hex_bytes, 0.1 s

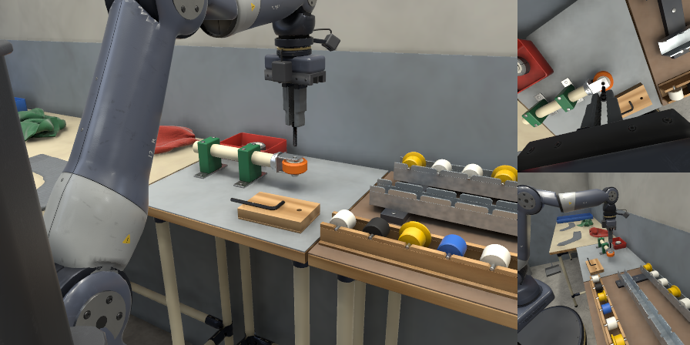R 59 236 865, 0 100 -1, 71 -1 -71, 12. Base. Camera 384, -2 37 93, 100 5 0

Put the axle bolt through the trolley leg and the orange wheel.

800801819800800800FEE800800800
